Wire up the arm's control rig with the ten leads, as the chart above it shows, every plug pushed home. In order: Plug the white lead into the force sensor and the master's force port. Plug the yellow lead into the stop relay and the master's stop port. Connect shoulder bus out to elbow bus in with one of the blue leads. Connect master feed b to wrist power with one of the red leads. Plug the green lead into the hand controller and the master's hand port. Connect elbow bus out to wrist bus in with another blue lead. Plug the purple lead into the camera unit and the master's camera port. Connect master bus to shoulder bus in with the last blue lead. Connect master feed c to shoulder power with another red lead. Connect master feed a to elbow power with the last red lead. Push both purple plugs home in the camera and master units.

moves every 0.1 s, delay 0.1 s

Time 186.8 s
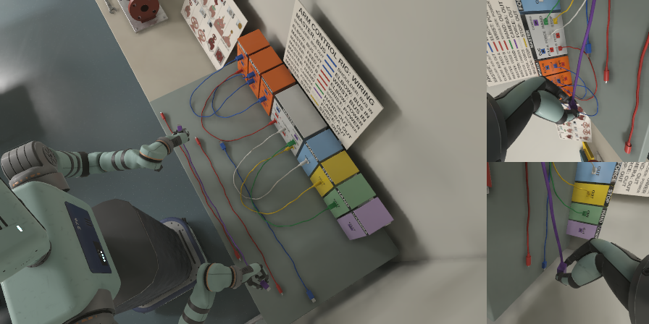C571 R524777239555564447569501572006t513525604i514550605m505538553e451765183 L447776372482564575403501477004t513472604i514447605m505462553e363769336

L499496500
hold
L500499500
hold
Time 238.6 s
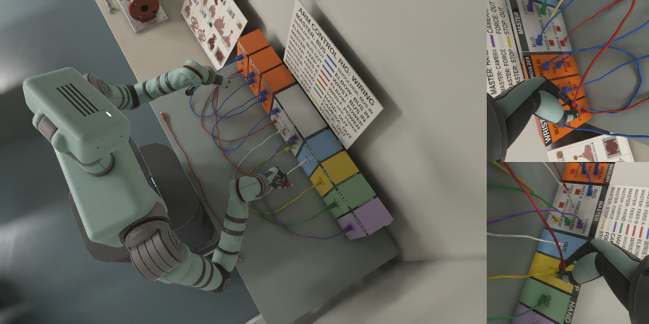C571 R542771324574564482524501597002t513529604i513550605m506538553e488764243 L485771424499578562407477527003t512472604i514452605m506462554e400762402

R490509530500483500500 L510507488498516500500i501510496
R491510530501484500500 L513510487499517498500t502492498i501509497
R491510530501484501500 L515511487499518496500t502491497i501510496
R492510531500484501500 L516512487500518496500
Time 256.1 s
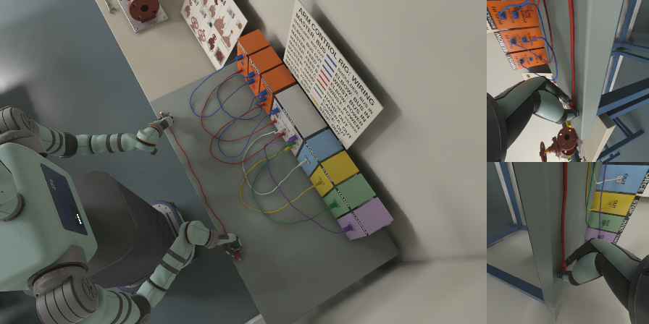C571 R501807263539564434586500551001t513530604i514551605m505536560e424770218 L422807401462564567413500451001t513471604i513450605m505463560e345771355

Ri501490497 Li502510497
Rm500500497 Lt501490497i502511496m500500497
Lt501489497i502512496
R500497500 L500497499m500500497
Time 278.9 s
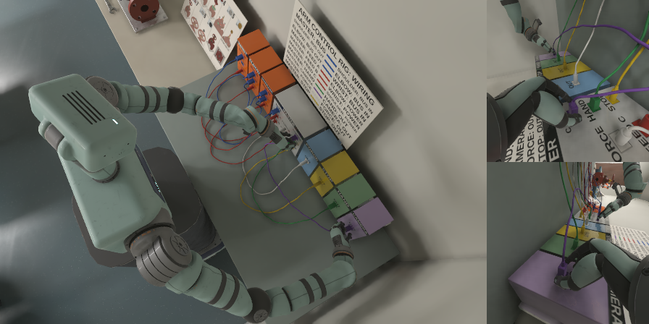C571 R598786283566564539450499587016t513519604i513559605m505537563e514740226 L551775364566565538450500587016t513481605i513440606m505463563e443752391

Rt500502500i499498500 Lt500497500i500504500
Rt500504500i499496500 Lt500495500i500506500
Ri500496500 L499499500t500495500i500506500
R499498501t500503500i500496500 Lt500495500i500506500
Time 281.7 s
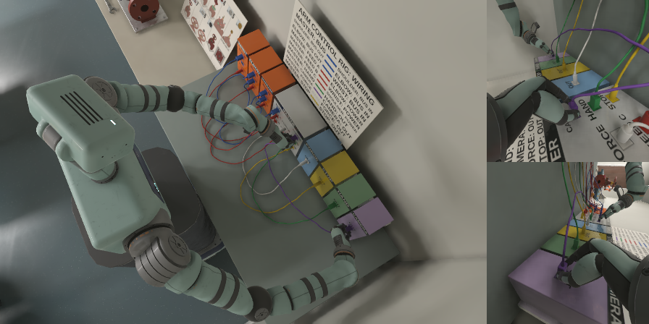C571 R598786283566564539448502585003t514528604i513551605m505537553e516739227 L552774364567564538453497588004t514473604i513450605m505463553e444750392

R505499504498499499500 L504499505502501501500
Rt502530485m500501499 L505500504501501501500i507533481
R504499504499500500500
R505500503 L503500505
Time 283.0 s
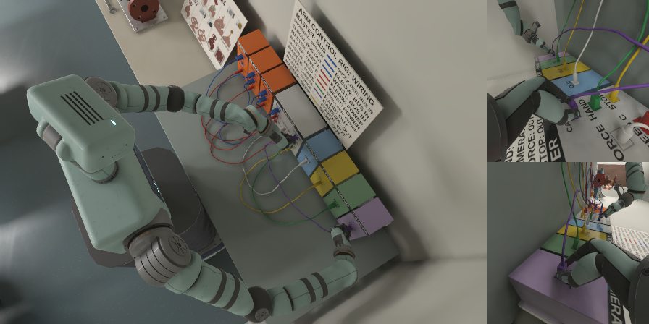C571 R598786283566564538450501586004t514528604i513550605m505538553e516739227 L552774364566564538451499587004t514473604i513450606m505463553e444750392

R498498500501501500500 L497498499
hold
R498497500
hold
Rt502524490i505475488
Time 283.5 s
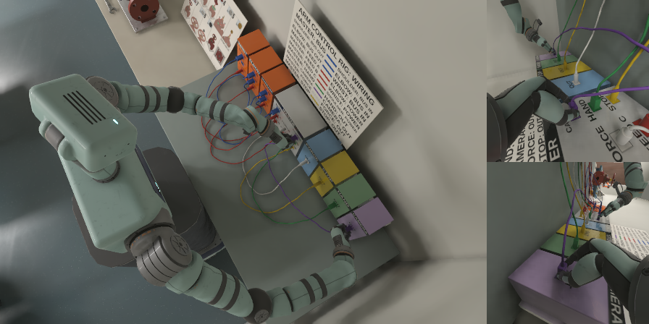C571 R598786282566564538450500587004t513528604i513550605m505538553e515739225 L551775364566564538450500587004t513473604i513450606m505463553e443752391

Rt501508497i502491497 L499498501501501500500
Rt500499500i500501500 L501498502502501501500t502468484i507533480m500499499
Rt500499500i500501500 L502498503502502501500
Rt500499500i500501500 L503499504502502501500
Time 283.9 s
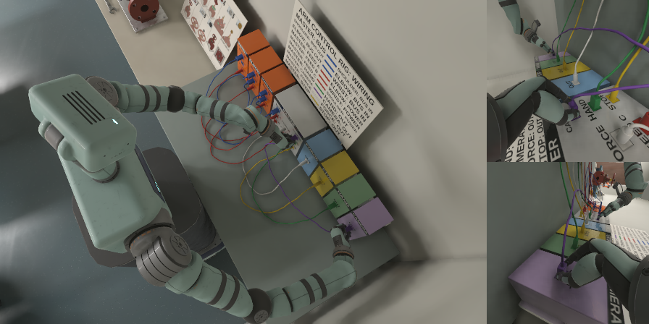C571 R598786282567564538450500587007t513526604i513553605m505538553e515739225 L552774364566564538452498588004t514473604i513450606m505462552e444750392

Rt500498500i500501500 L504499505502502501500
Rt500494500i500505500m500500501 L505499506502502501500
Rt500493500i499507499m500499505 L504500506
Rt500495500i499505500m500499504 L503500506
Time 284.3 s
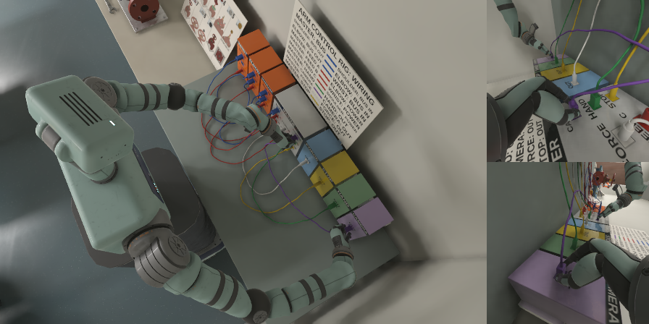C571 R597786282567564538451500587012t513522604i513556605m505538553e515739225 L552774364567565537455495589004t515473604i514450606m505462552e446749393

Rt500498500m500499506 L504499506
Rm500499504 L504498505
L504499504t502468484
Rm500499503 L505500504
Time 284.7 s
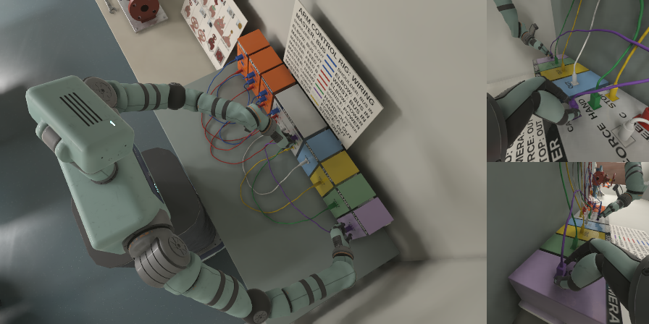C571 R598786282567564538451500587017t513519604i512560606m505536559e515739225 L552774364566565537455495589004t515473604i514450606m505462552e446748394

Rm500500502 L504501505
Rm500500502
L503501506
Rm500501501 L503500507
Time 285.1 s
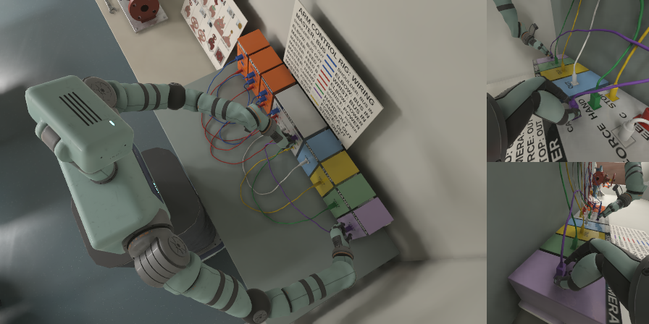C571 R597786282567564538451500587016t513519604i512560606m505536561e515739225 L552774364567565537455495589004t516473604i514450605m505462552e446748393

L504500506
hold
L504500505
hold
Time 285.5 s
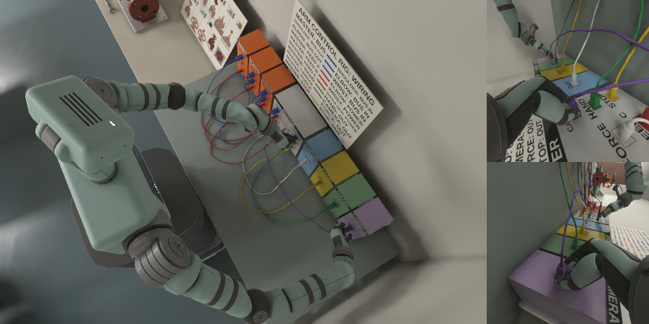C571 R597786282567564538451500587017t513519604i512560606m505537562e515739225 L552774364567565537455495589004t516473604i514450605m505462552e446748394

L501499502498497498500
L499499499496495497500
L498499499497496498500
L497498499
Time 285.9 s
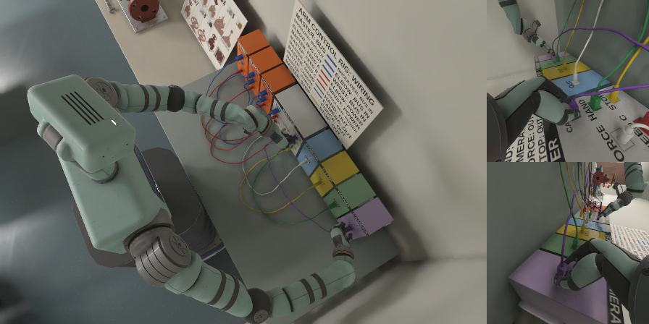C571 R598786282567564538450500587017t513519604i512560606m505537562e515739225 L552775364566565538451499587004t515473604i514451605m505462552e444750392

hold
hold
hold
hold
hold
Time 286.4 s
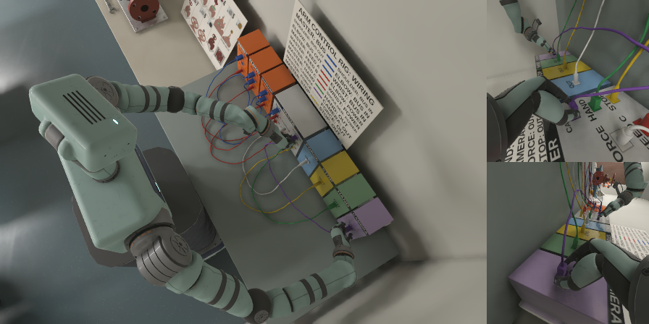C571 R598786282567564538451500587017t513519604i512560606m505537562e515739225 L551775364566564538450500587004t514473604i513450605m505462552e444751392

R498498500
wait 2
Lt503474489i505525487
Lt501491497i502509497
Lt500501500i500499500
Lt500501500i500499500
Lt500501500i499498500
Lt500501500i500498500
Lt500504499i500494499m500500501
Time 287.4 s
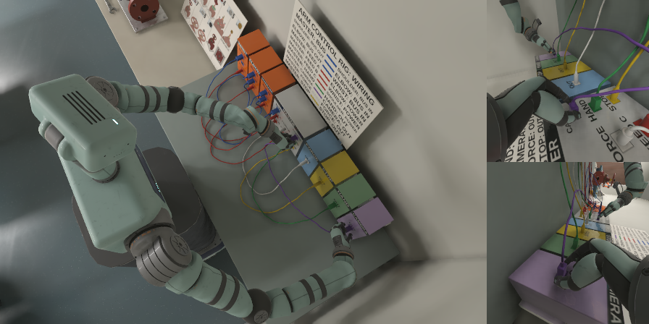C571 R598786282567564538451500587017t513519604i512560606m505537562e514739225 L551774363566564538450500587009t513476605i513448606m505462552e444751391

Lt500506500i500493500m500503503
Lm500503505
Lt499502500m500500506
R497497499 L498498500m500499506
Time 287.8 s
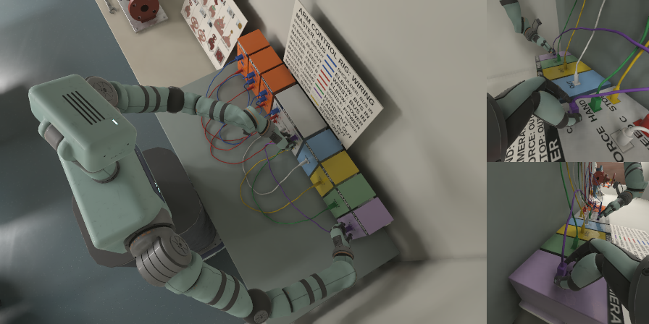C571 R598786282567564538451500587017t513519604i512560606m505537562e515739225 L551774363566564538450500587015t513481604i513442605m505464555e444751391

R489492495 L491494496m500499505
R481487490 L482490491t500499500m500500502
R472481485 L472489486m500500502e483514495
R466477482 L466489482
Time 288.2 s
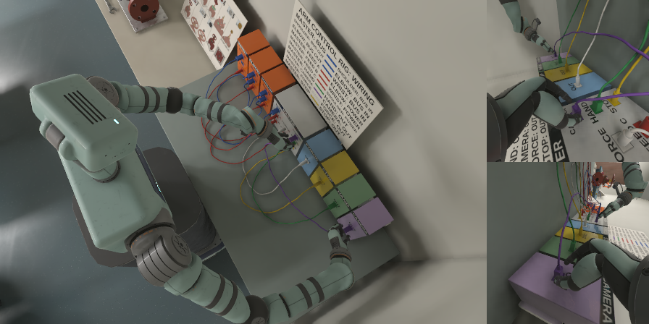C571 R594784280567564538451500587017t513519604i512560606m505537562e511739219 L548773362566564538450500587016t513481604i513441606m505463561e441753391

R464473482 L465487481
R466471483 L466485482
R468470484e479475468 L468482483
R470468484 L469479484
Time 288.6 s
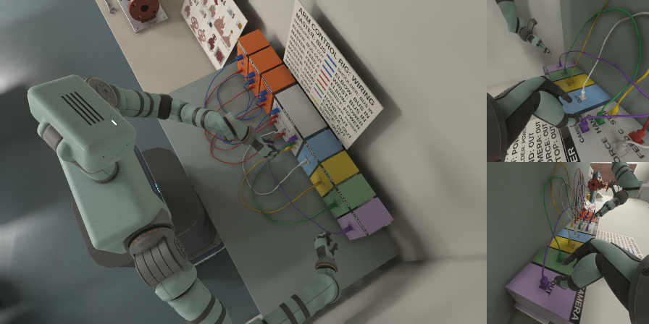C571 R578771271567564537451501587017t513519604i512560606m505537562e498729198 L531766352567564538450500587016t513480604i513441606m505463562e431761388

R470467484 L469476484
R471467484 L470476484
R475472487 L475479487e499503495
R481479491 L481484490e503498503
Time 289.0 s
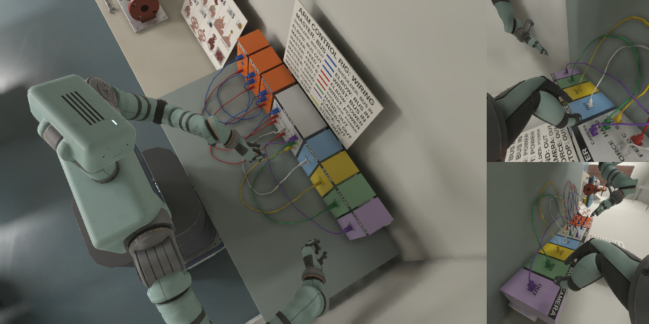C571 R565758264567564537451500587017t513519604i512560606m505537562e488717188 L519757345567564538450500587016t513480604i513441606m505463562e428763385

R490488496 L490491495e503497505
L497497499
hold
L499499500
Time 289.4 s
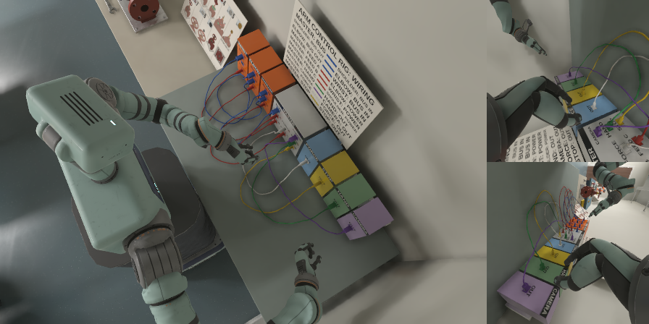C571 R562754262567564538451500587017t513519604i512560606m505537562e486715186 L515754343566564538450500587016t513480604i513441606m505463562e429762386

hold
R498497500
hold
hold
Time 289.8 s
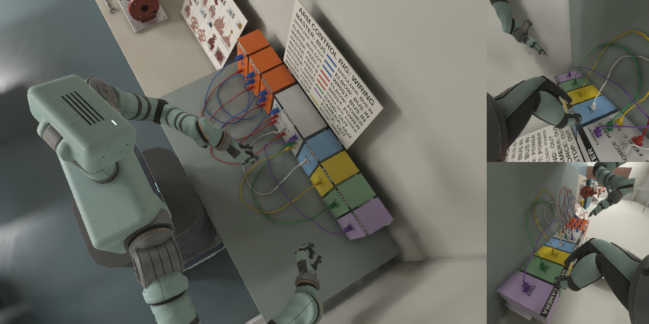C571 R562754262567564538451500587017t513519604i512560606m505537562e486715186 L515754343566564538450500587016t513480604i513441606m505463562e429762386

hold
hold
hold
hold
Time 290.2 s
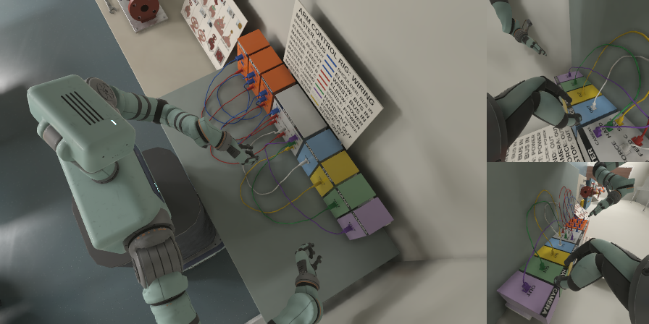C571 R562754262567564538451500587017t513519604i512560606m505537562e486715186 L515754343566564538450500587016t513480604i513441606m505463562e429762386

hold
hold
hold
hold
